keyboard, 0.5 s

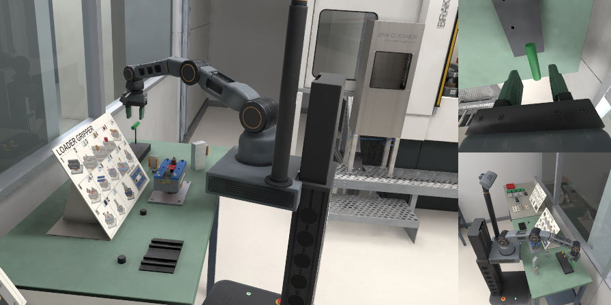R -387 491 1742, -1 100 2, -100 -1 8, 46. Base. Camera 1516, 2 34 94, 100 -6 0

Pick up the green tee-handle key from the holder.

> f3 w1
